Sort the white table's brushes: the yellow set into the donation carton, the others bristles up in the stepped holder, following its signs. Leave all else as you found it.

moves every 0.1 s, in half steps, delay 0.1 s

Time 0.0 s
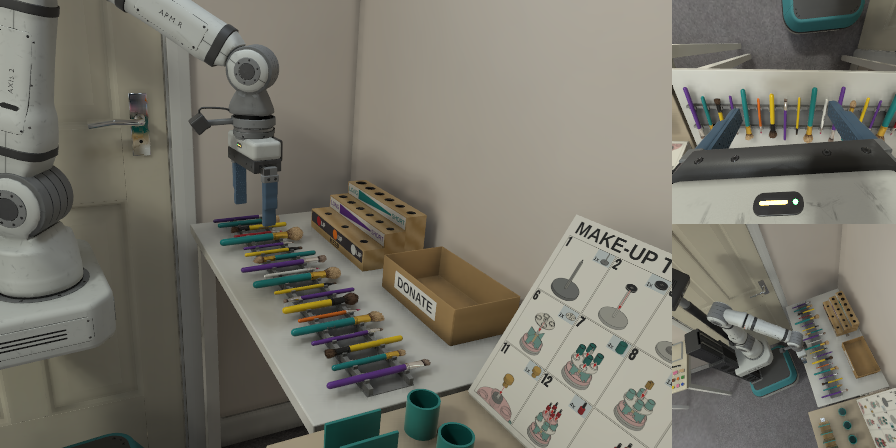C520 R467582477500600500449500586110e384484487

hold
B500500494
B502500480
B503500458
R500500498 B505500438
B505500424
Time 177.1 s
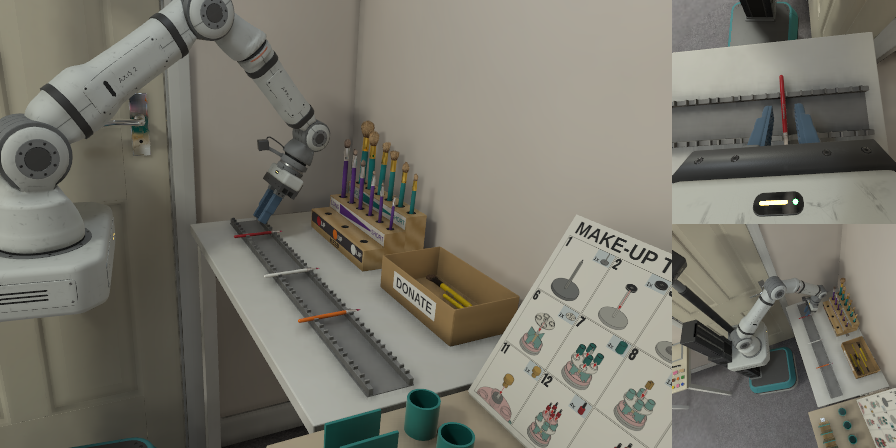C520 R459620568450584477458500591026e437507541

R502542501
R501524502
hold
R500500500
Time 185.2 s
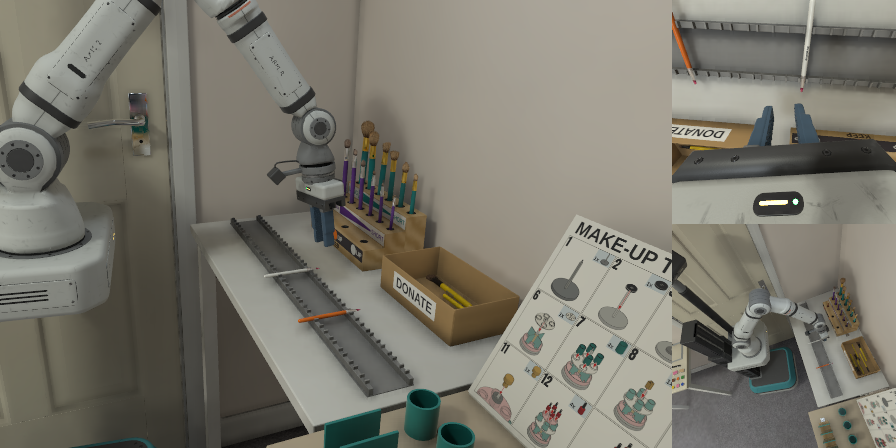C520 R498610512506600493448509585026e435485501

R511508411482510537500
R511510411484510536500
R511510411484510538500
R509512414486510538500
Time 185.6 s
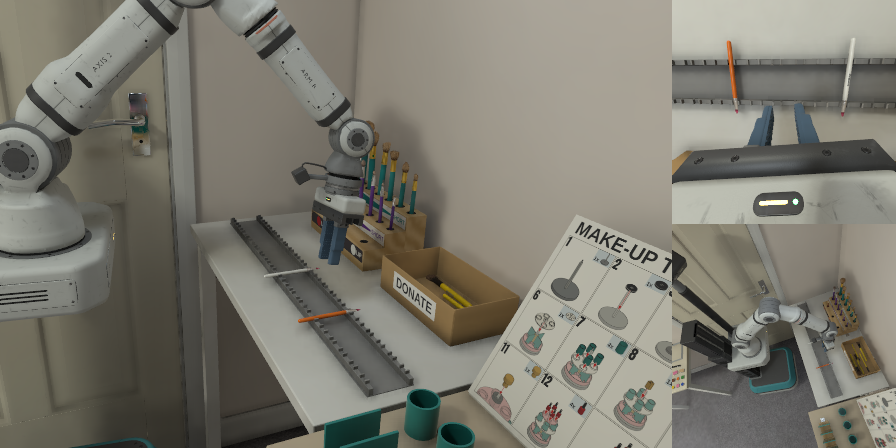C520 R500612493479596482451506587026e446494495

R510514422488510535500
R508518431490508530500
R505520446492506523500
R502520464494506516500
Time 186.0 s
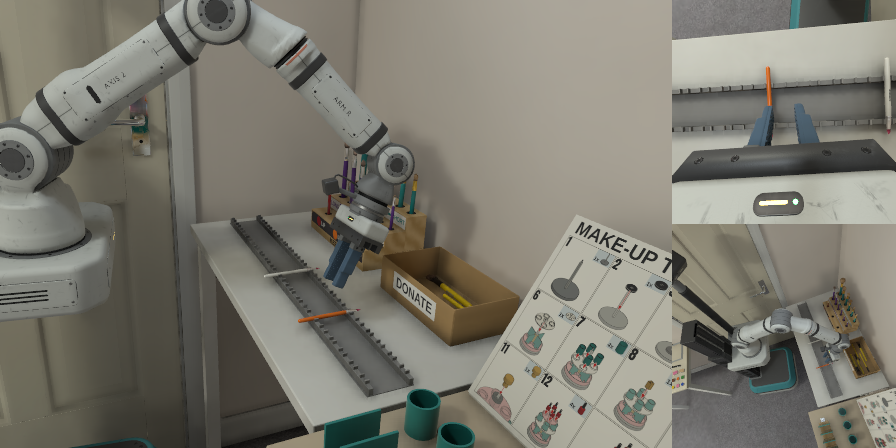C520 R502615478456587478456501590026e456507489

R501514483497504509500
hold
hold
R500498500
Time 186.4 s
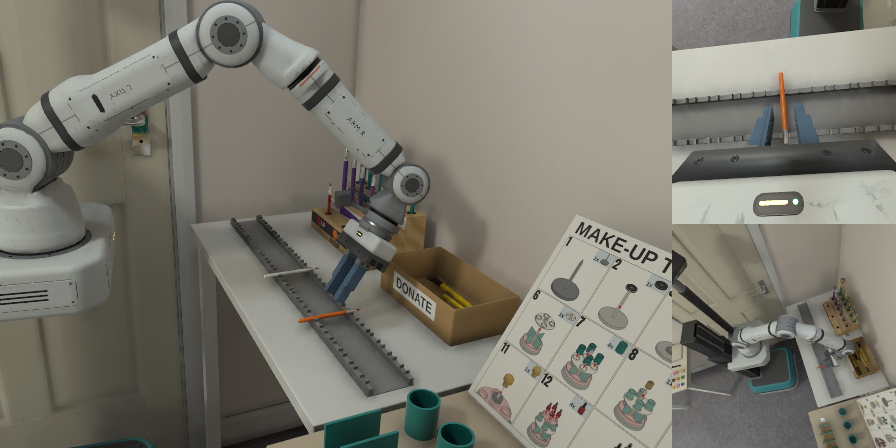C520 R502617474450584477458500591026e459511488

R500502500
R500520500
R499540498
R499548498
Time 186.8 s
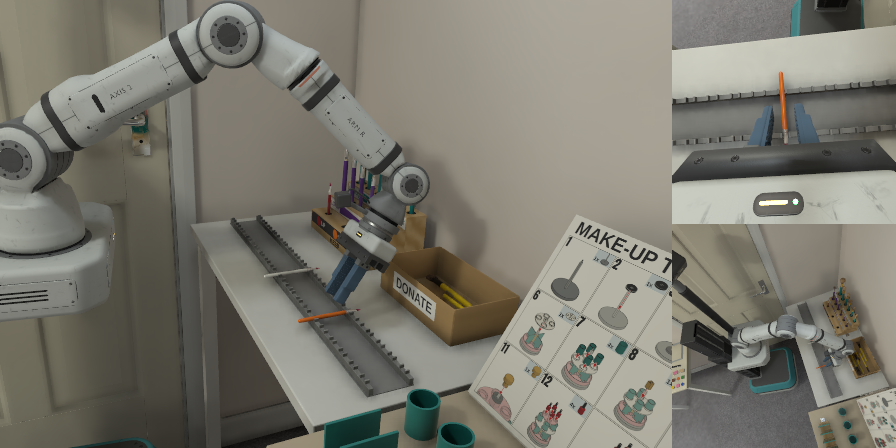C520 R502620474450584477458500591026e460513488

R499542498
R500526500
hold
hold
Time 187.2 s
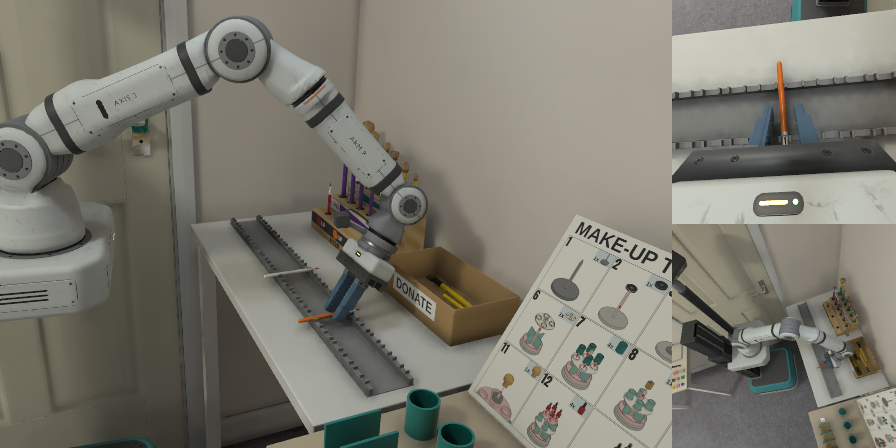C520 R502627474450584477458500591026e462517488

R498498501500500500474
hold
hold
hold
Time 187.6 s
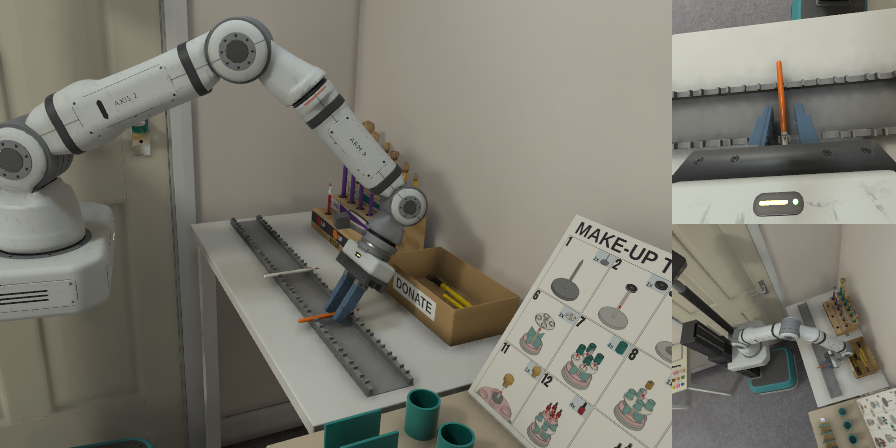C520 R502627474450584477458500591020e462517488

hold
hold
hold
hold
R500480500
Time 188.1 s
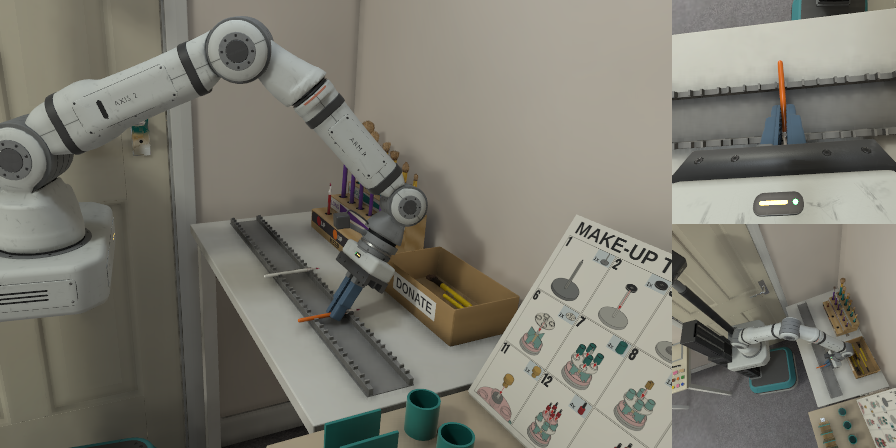C520 R502627474450584477458500591006e462517488

R501460504501500498500
R499440517503498491500
R497434532503496482500
R496440549506494473500
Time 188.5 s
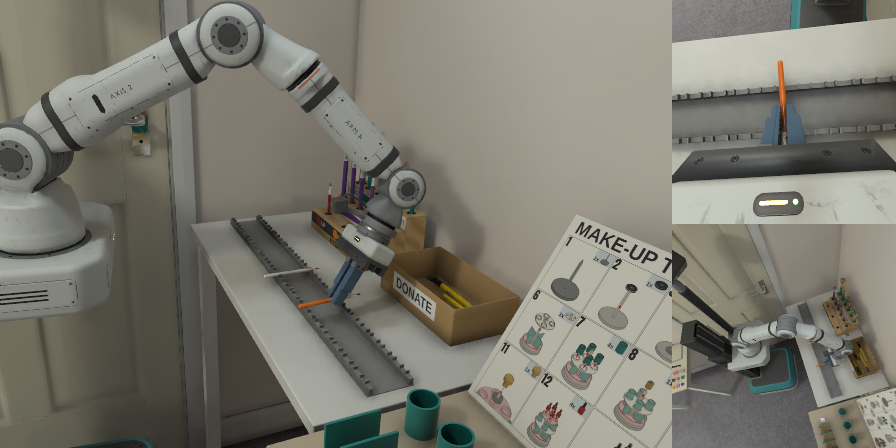C520 R502617477456587478457501590006e456507490

R497452559509494468500
R497464566510494465500
R498470568512494465500
R498474568512494465500
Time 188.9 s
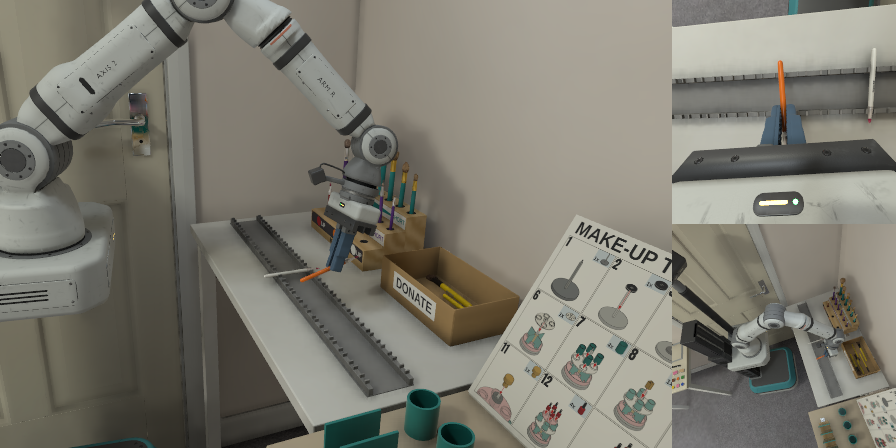C520 R502609490479596482454506588006e444492495

R498476568514496464500
R498480570514496464500
R498482570516496464500
R500484569517496466500
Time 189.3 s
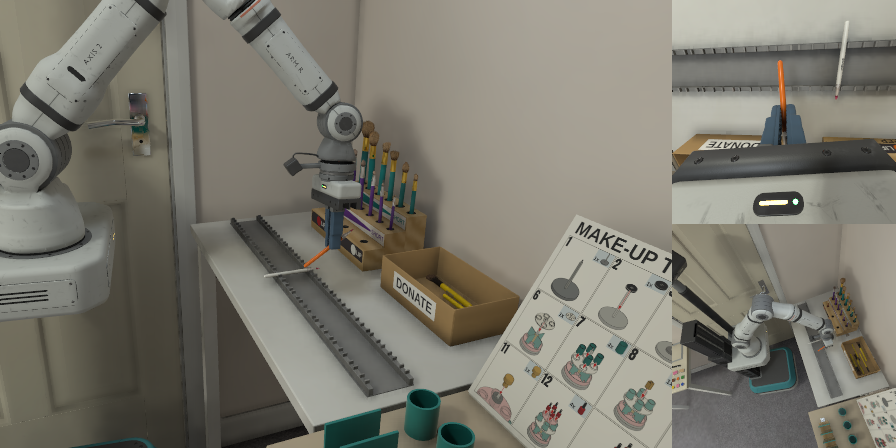C520 R501605504505599491453510588006e432482498

R501484571517496466500
R501484571517496466500
R499486573519496467500
R500488575521496466500
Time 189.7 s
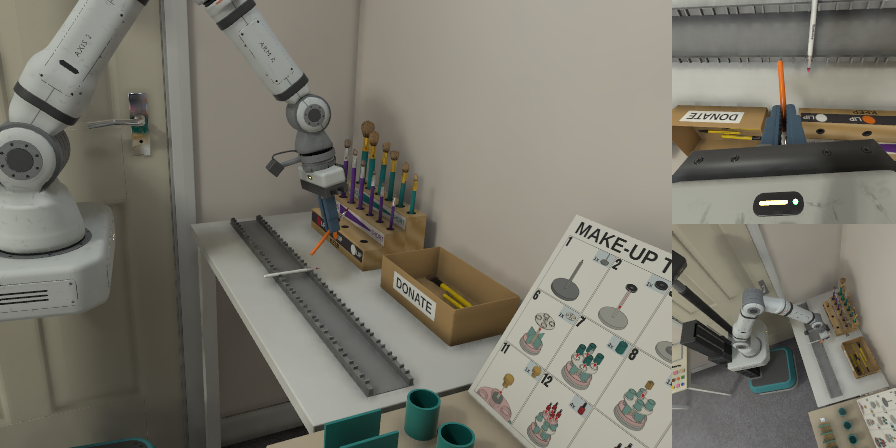C520 R501602519529596503454511588006e424477501

R502488577521496466500
R503488579522496468500
R503490580522496470500
R507492584524496470500
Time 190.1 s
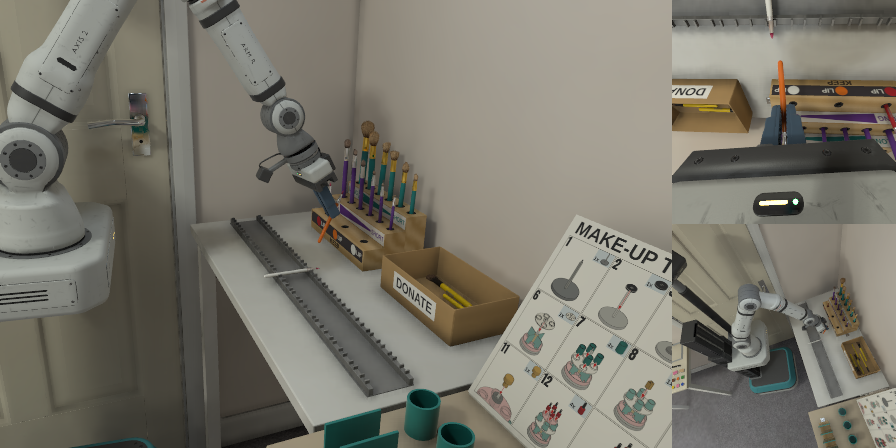C520 R502599535549585518453508588006e421476505

R507494586524496470500
R510494587524496470500
R515496585524496470500
R521496582523496474500
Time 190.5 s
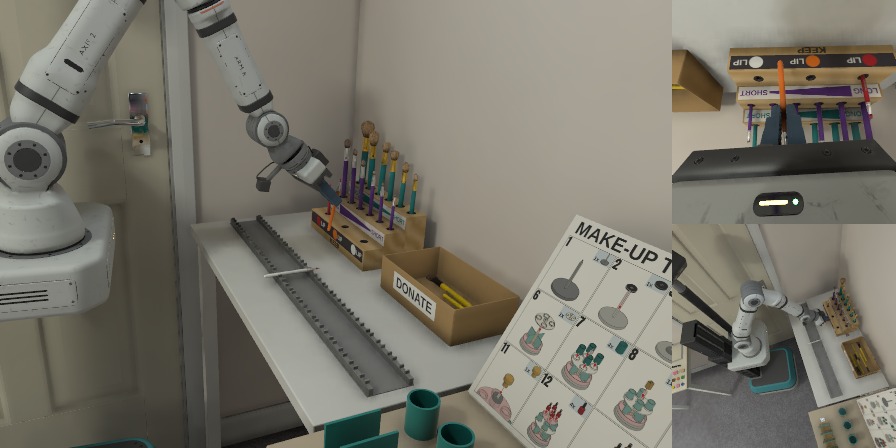C520 R505598552565568532453504588006e423479512

R526500573520496477500
R529502556516498483500
R528506537511498488500
R518502519
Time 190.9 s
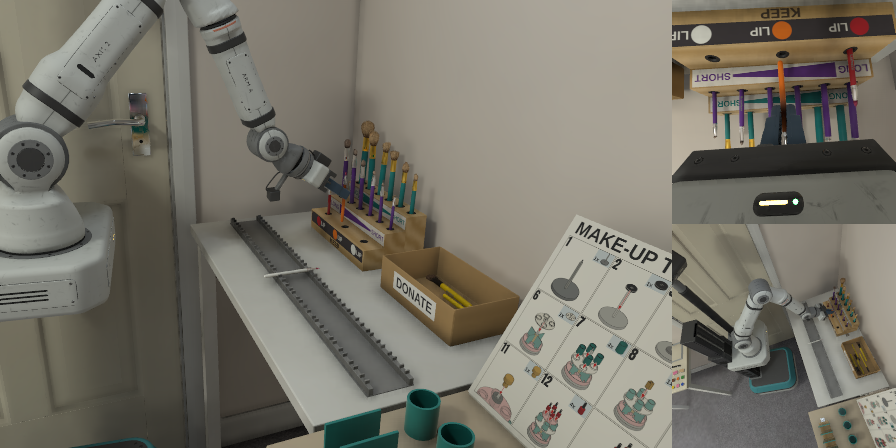C520 R511599564573556540452500587006e429485519

hold
hold
hold
R499512496
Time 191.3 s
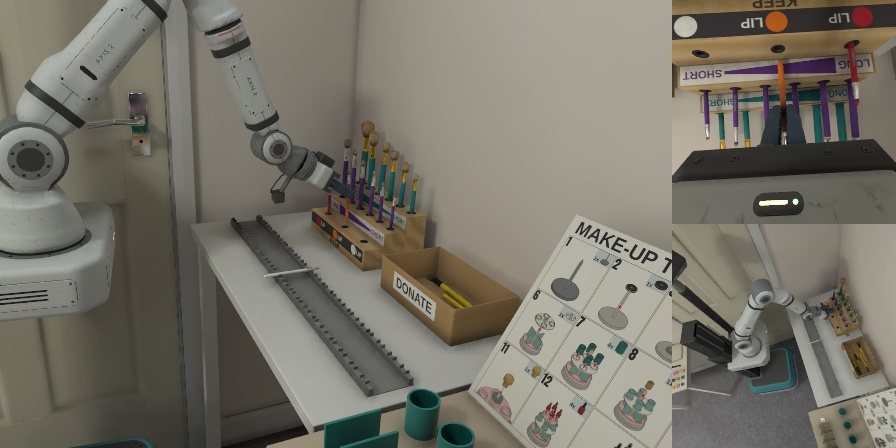C520 R511599565573555541451500587006e429486519

R496522495
R497526497
R500524500
R500530500
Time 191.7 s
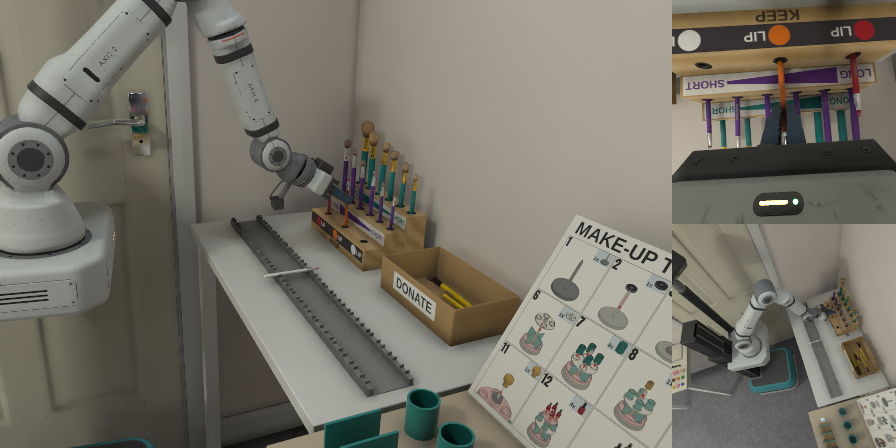C520 R511604565573555541451500587006e432489521

R500538500
R500540500
R500536500
R499522498
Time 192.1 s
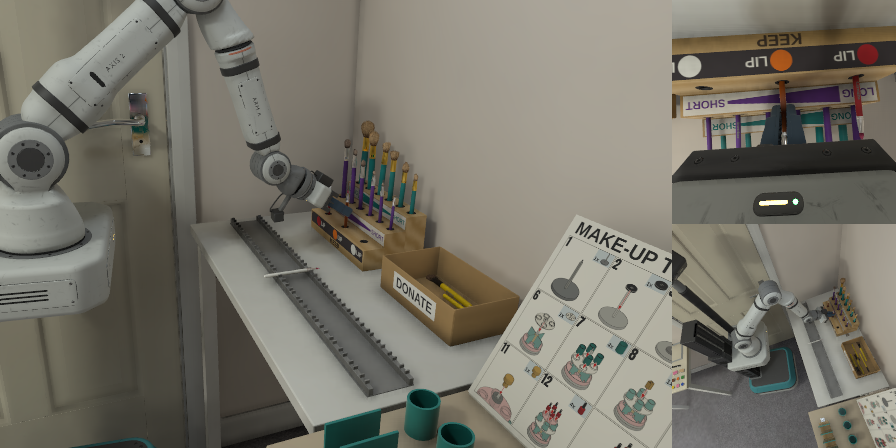C520 R511611565573555541451500587006e437494523

hold
hold
R500502500500502500520
hold
hold
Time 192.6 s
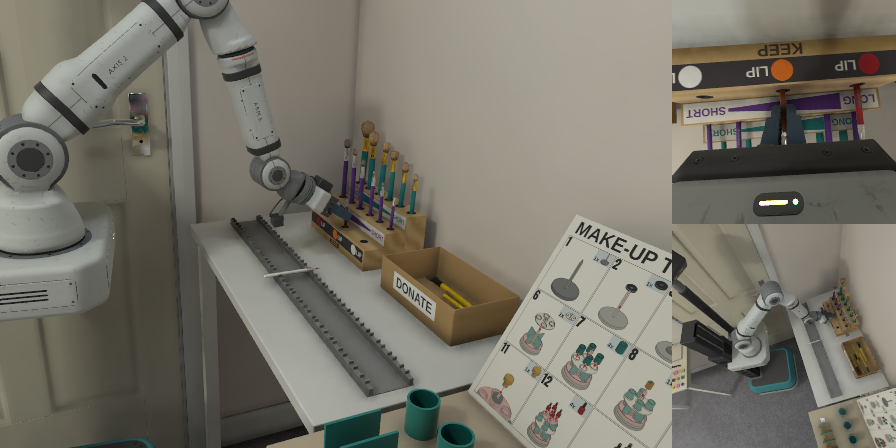C520 R511612564573554541452499588006e437495524

hold
hold
hold
hold
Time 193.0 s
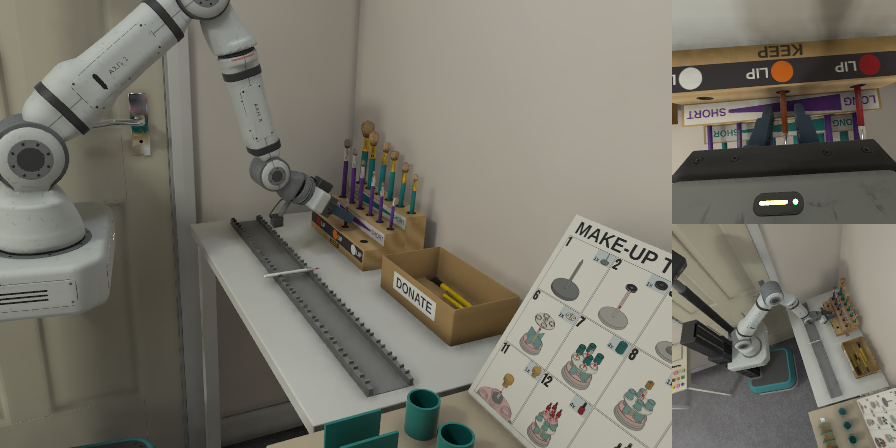C520 R511613565573555541452500588026e437495524

hold
R484488490
R469480480499500502500
R456478465491500511500
R455486455486500521500
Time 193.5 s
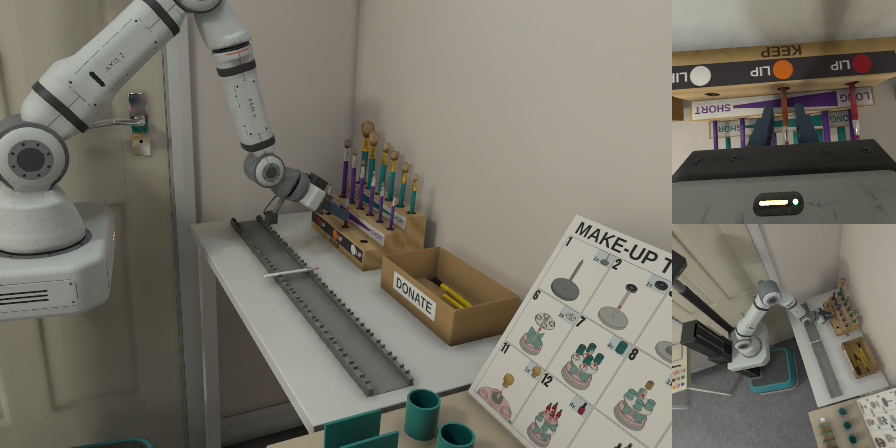C520 R506610561572558539452500588026e433490521

R460492450482502529500
R466498450479502534500
R471500452477502534500
R475500451479502534500
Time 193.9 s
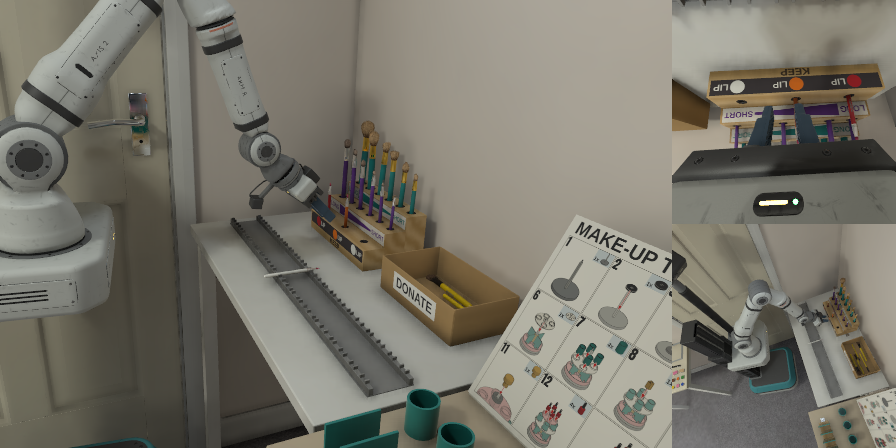C520 R498609551557577529452502588026e426482515

R477500453479504534500
R478502454479504536500
R479504458479502536500
R480506456479502536500
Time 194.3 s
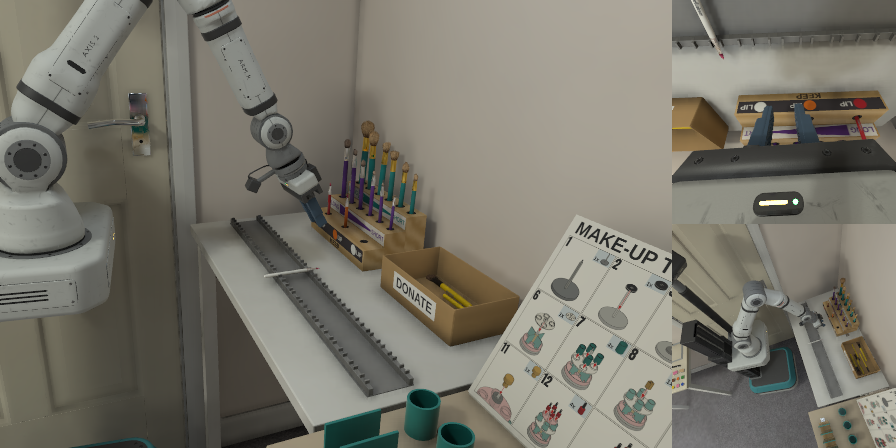C520 R493609542537592517454503588026e424479511

R482506455479502536500
R483506459479502536500
R483506459479504536500
R484506461482504537500
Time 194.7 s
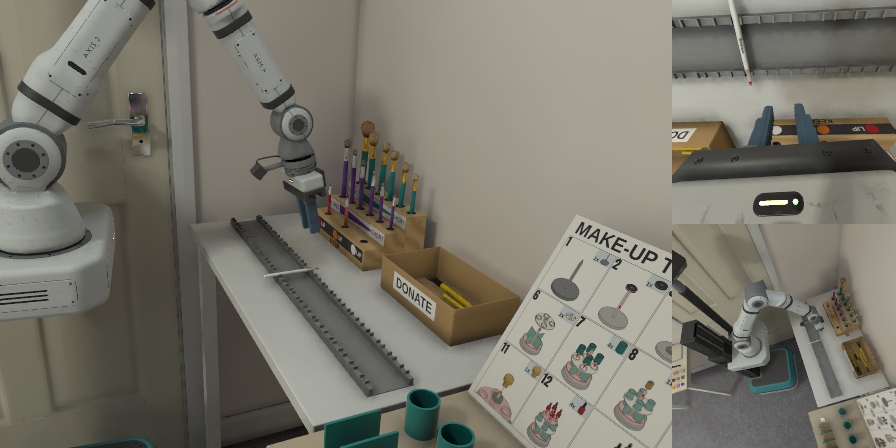C520 R490610533513599503454504589026e427481510

R485506463482504537500
R485508463482502537500
R485508465482502537500
R486510467484504536500
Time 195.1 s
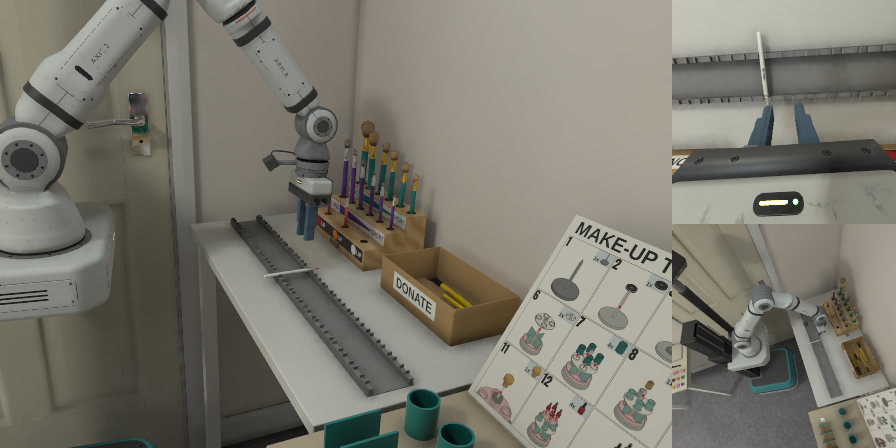C520 R486612526487599490455503589026e434486510

R486512467484504536500
R486512469484504536500
R487514472485502534500
R491516476488502529500
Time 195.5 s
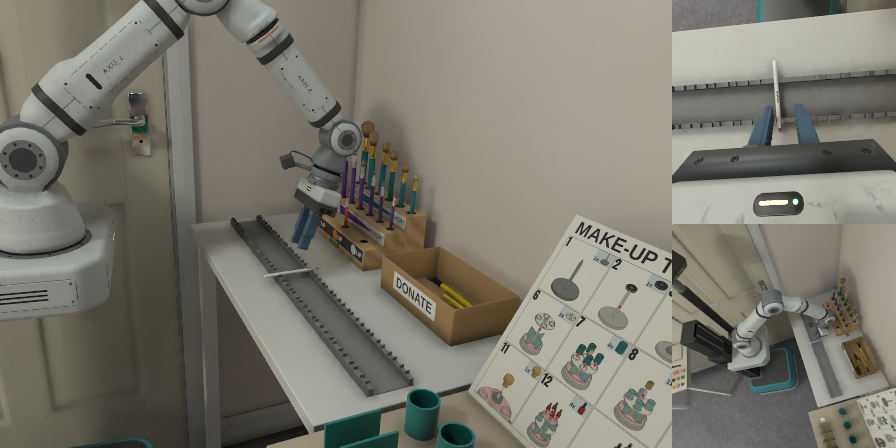C520 R484614519462591481457501590026e444495511

R492518481490502524500
R494518487493502517500
R496514493
R499506498499500502500
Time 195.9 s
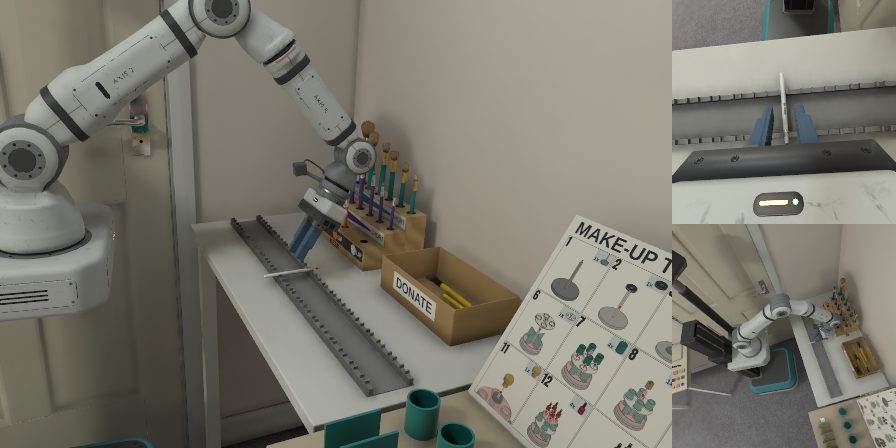C520 R483618516451584477458500591026e449502511

R500500500
hold
R500502500
R500518500
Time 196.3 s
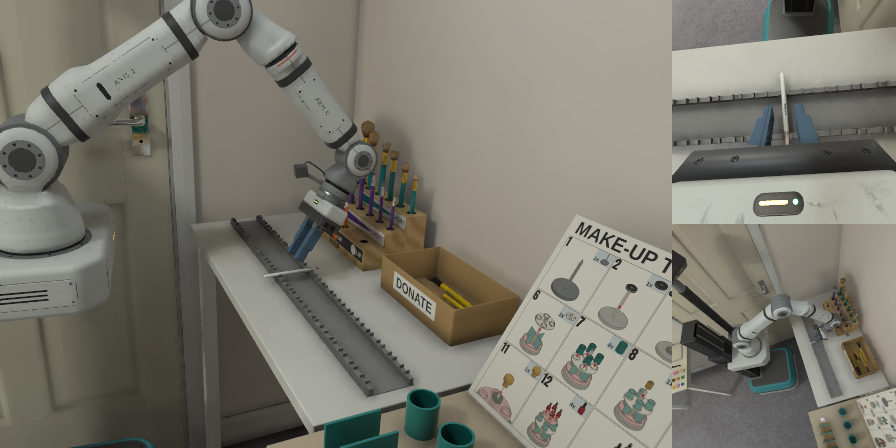C520 R483618516451584477458500591026e449503511

R501538502
R501546502
R498542501
R500524500
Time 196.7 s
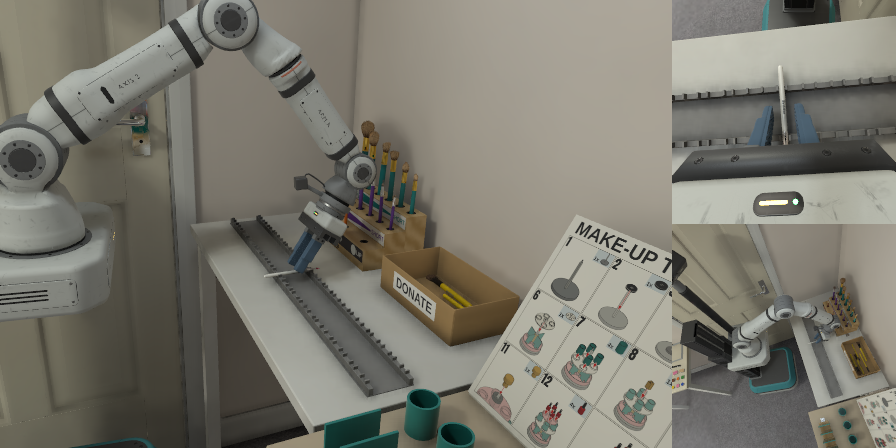C520 R483626517450584477458500591026e453508513

hold
R500500500
R498500501500500500474
hold
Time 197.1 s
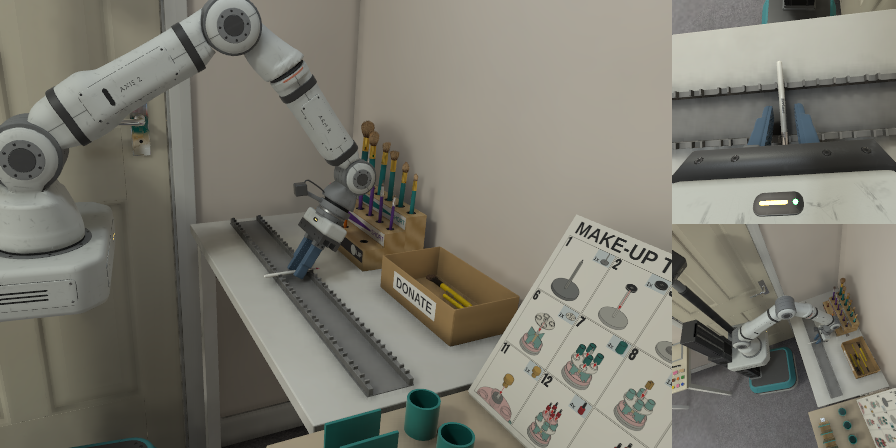C520 R483627517451584477458500591026e453508513

R500498500
hold
hold
hold
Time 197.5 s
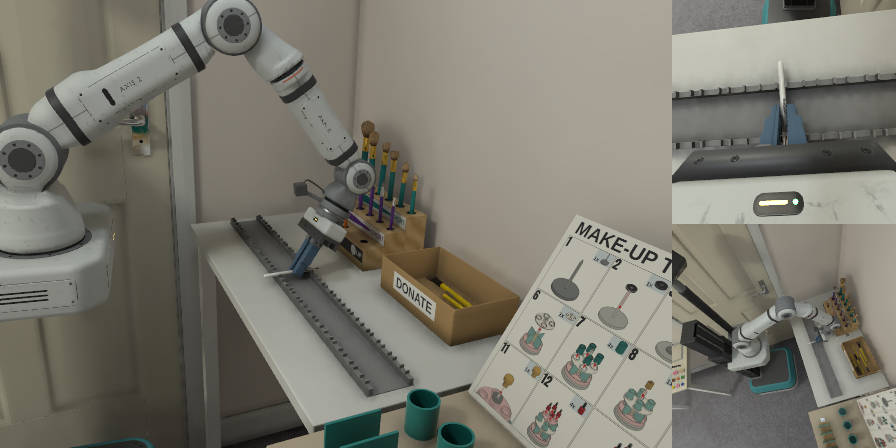C520 R483627517451584477458500591006e453508513

hold
hold
R500478500
R500456500501500498500
R506438505505500488500
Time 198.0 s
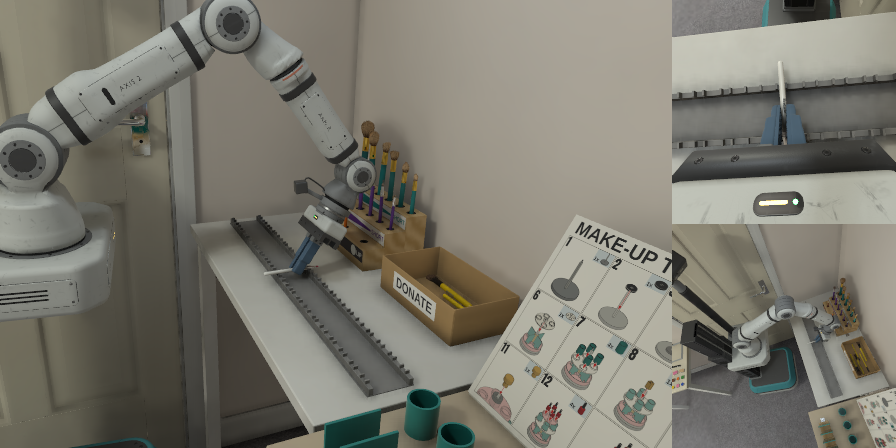C520 R483623517451584477458500591006e451505512

R509436510508500479500
R515442514512500471500
R517454516515500466500
R520464517516500462500
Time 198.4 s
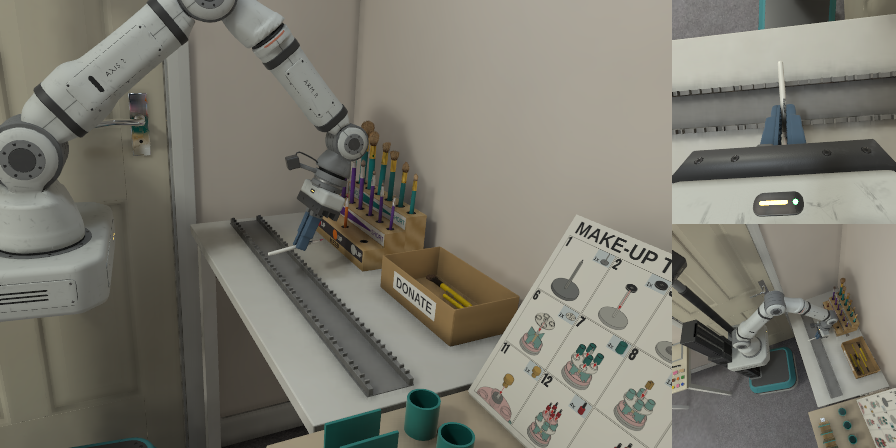C520 R486612519468593484458501591006e441492509

R522470516516500462500
R522476518516502462500
R522478518516502462500
R523480520516502462500
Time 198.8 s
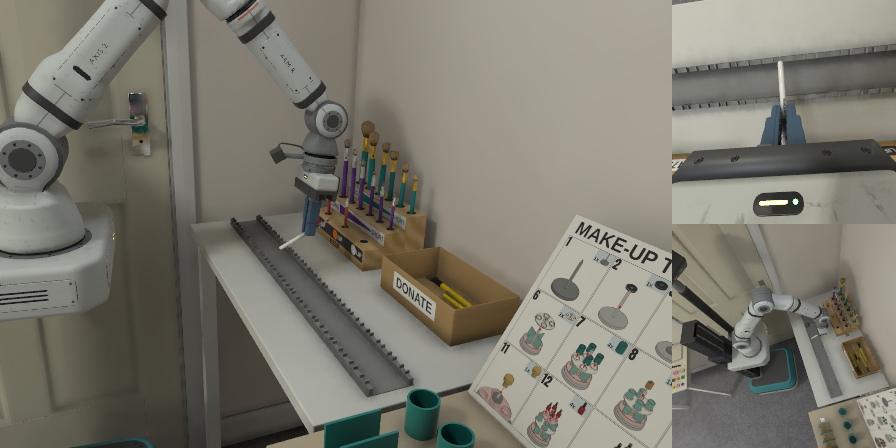C520 R490606523494600494459503591006e431483506

R523480520516500462500
R525484520516500464500
R527484521516502464500
R530484522516502464500
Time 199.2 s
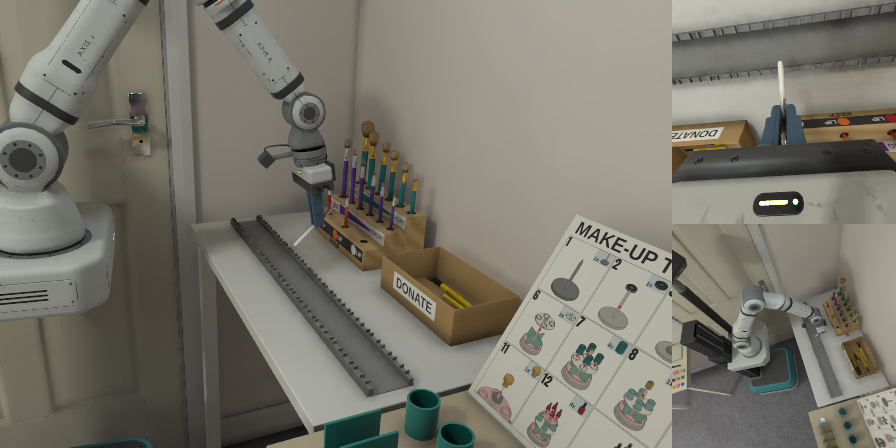C520 R495603527521598505461503592006e423477505

R528486523516502462500
R530488524518502461500
R531488526518500463500
R535488525518500463500
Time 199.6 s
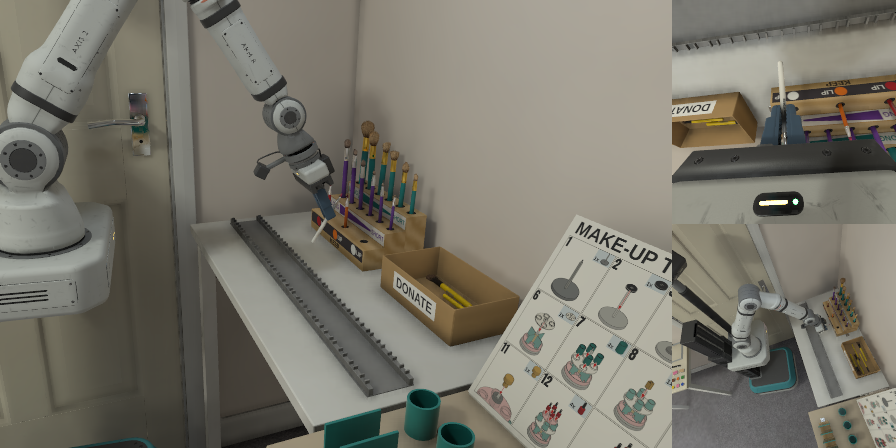C520 R502600532546587516463503593006e421476504

R539490526518502463500
R542492529518502463500
R547496530516502464500
R549496529514502464500
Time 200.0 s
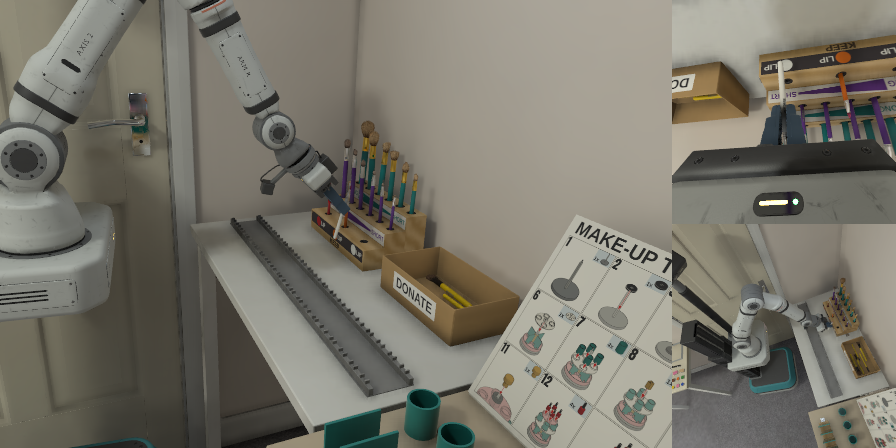C520 R510599537567570524465501594006e425479507

R550500529514500469500
R550502527511500476500
R544506520508500485500
R526502511504500493500
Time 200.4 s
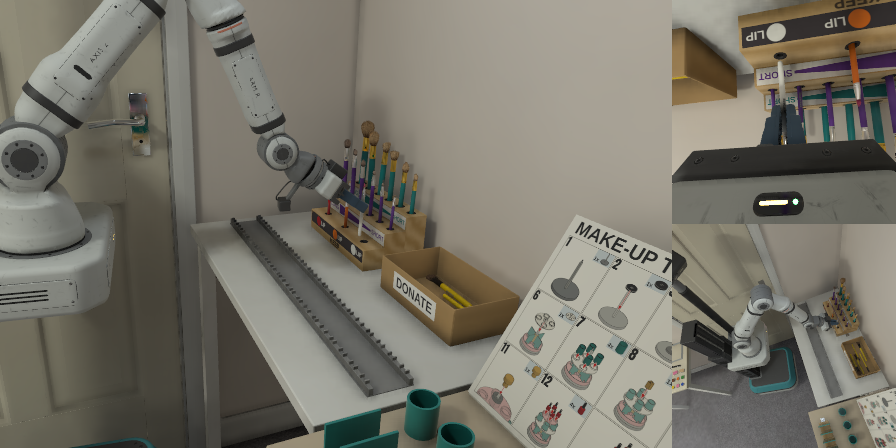C520 R521599543578556529465500594006e433485510

R509500503
R500498500
hold
R498502501
R498510499
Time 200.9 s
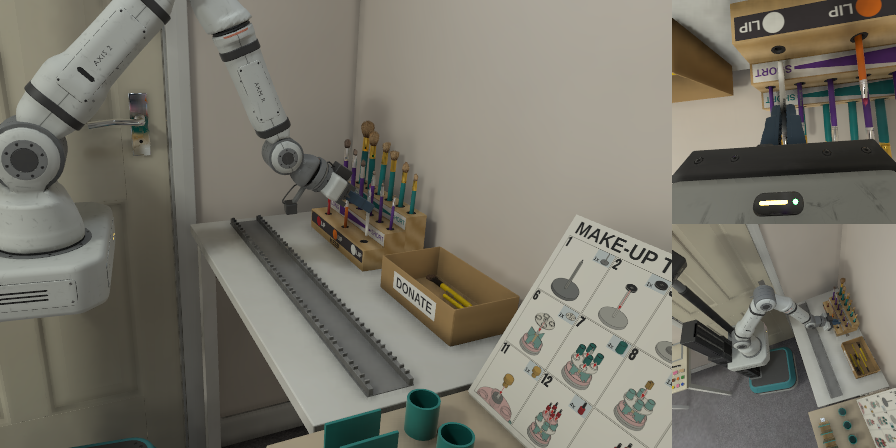C520 R522600543579555529465500594006e434486511

R497520497
R499524498
R500524500
R498530501
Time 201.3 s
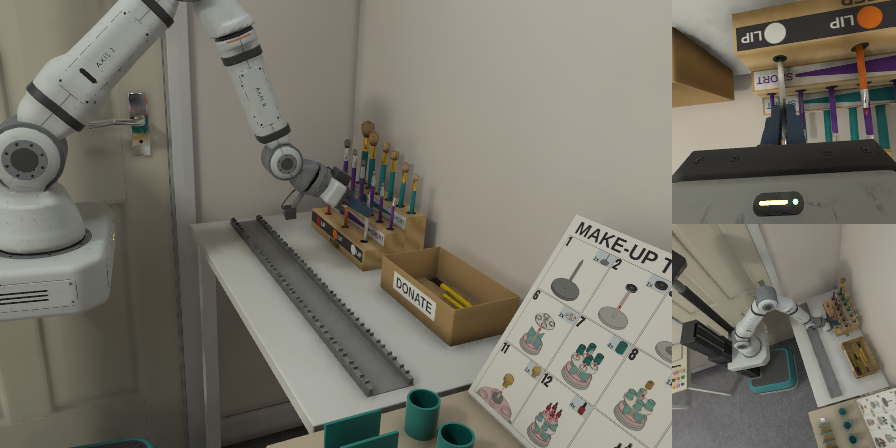C520 R521603543579554529465500594006e436489512

R500542500
R500540500
R500536500
R500522500
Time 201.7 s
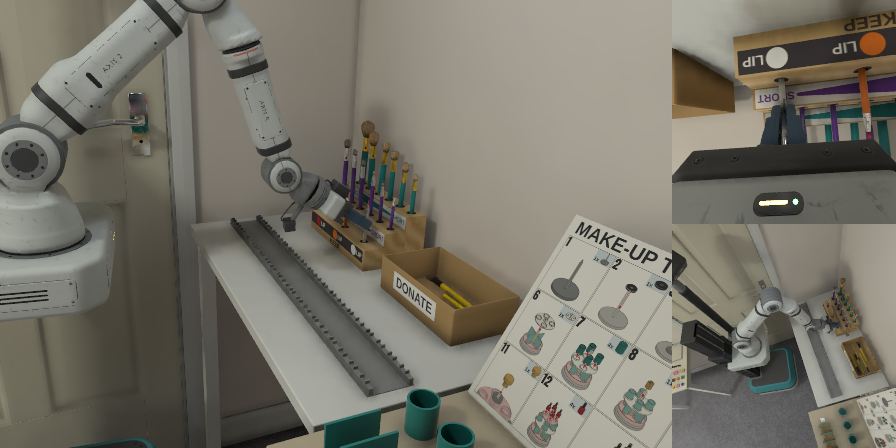C520 R521611543578555529465500594006e441494513

hold
hold
R502502499500500500520
hold
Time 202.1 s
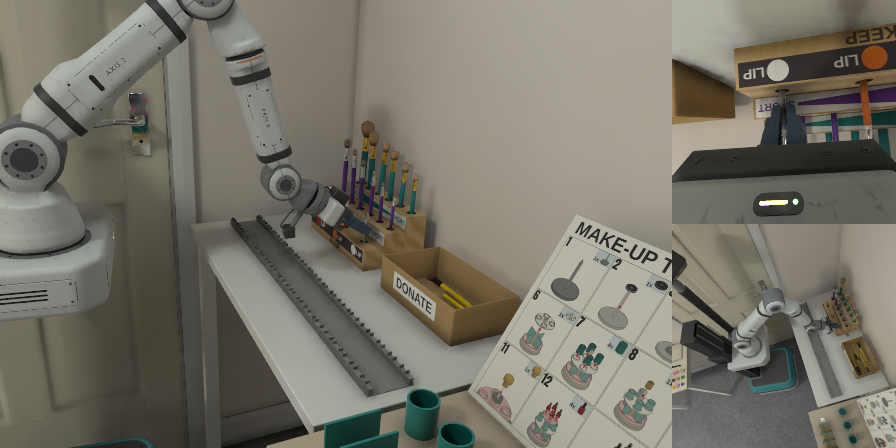C520 R521613543579554529465500594006e442495514

R502502499
hold
hold
hold
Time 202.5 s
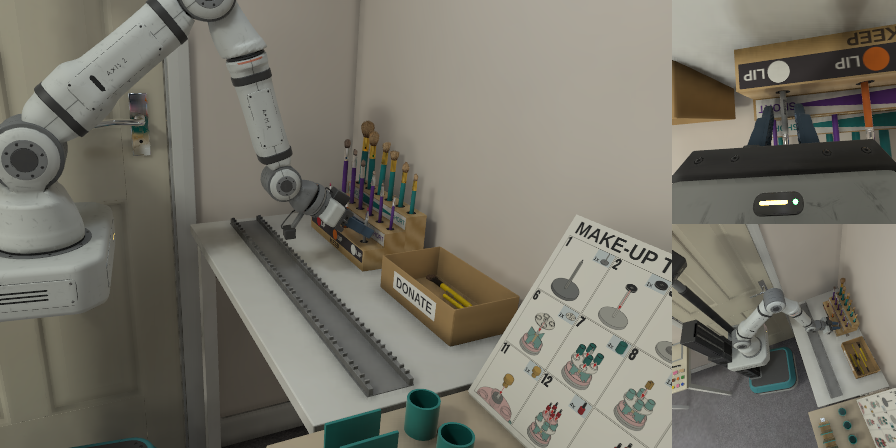C520 R521613543579554529465500594026e442495514

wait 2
R482488495
R463474488499500502500
R441456484498498507500
R431444487495498512540
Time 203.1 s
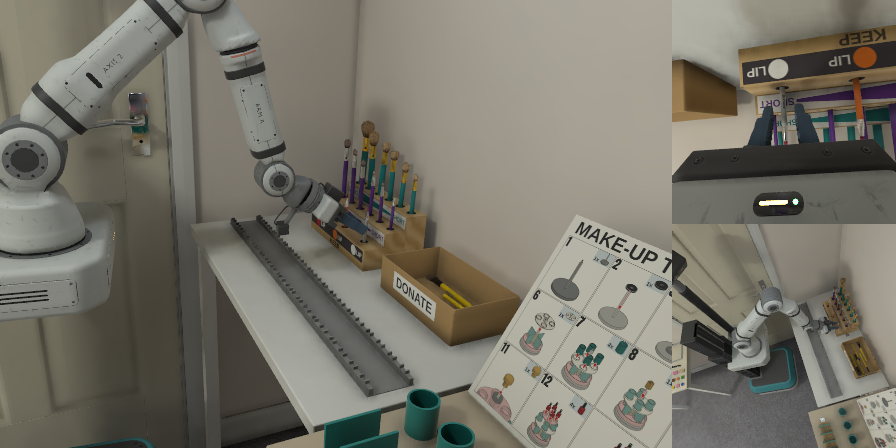C520 R515608541577556529465500594026e437489512

R427438495493496519540
R430440504490494524540
R445452506490494522540
R462466507492496515540
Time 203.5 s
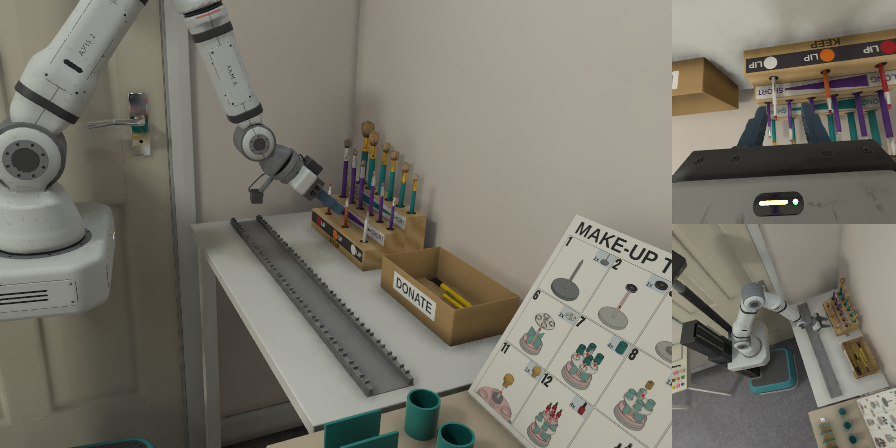C520 R501596541568568528462500592052e420476507

R483484505497498509540
R494494502499500504540
R500500500500500500540
R500500500
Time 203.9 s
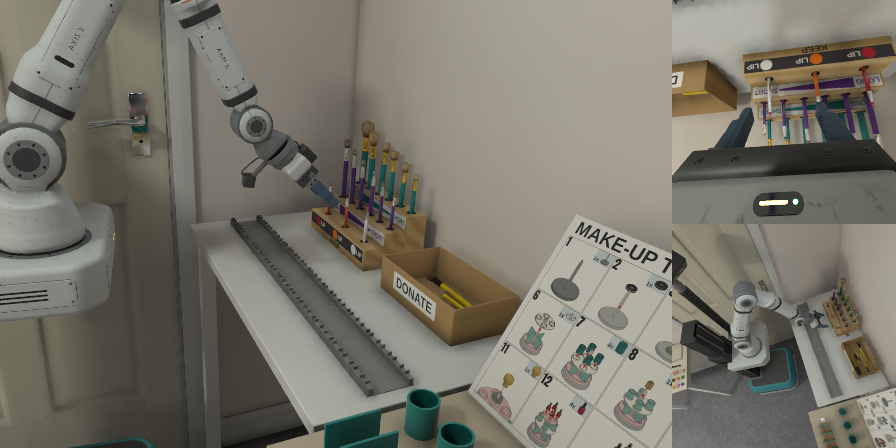C520 R499594541565571527461500592088e416474506

hold
hold
hold
hold
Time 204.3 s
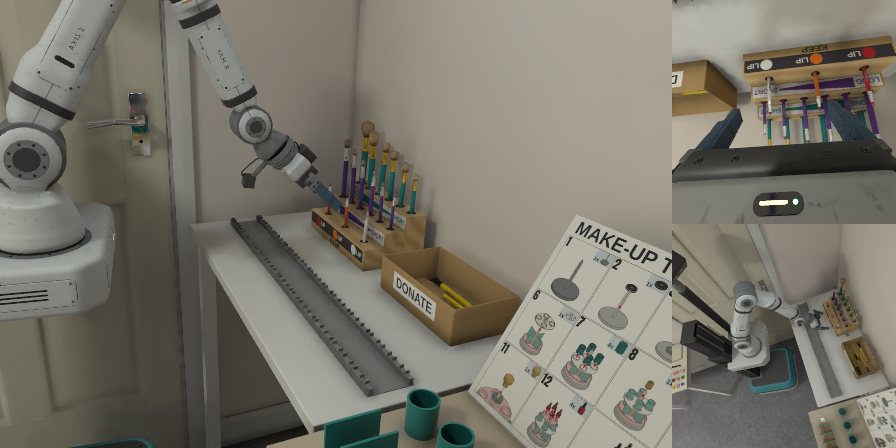C520 R499594541565571528461500592110e416474506

hold
hold
hold
hold
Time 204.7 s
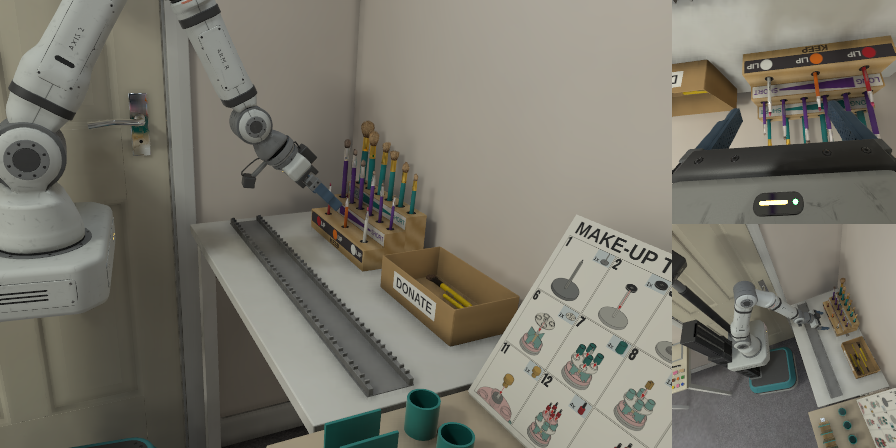C520 R499594541565571528461500592110e416474506

hold
hold
hold
hold
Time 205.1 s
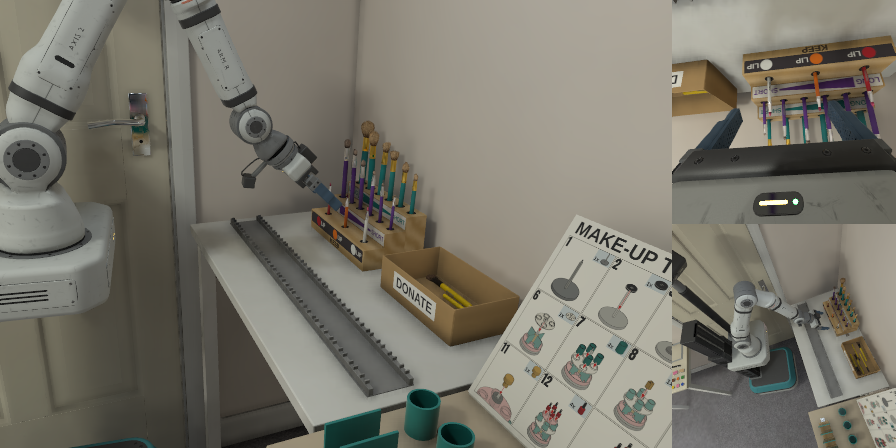C520 R499594541565571528461500592110e416474506

done
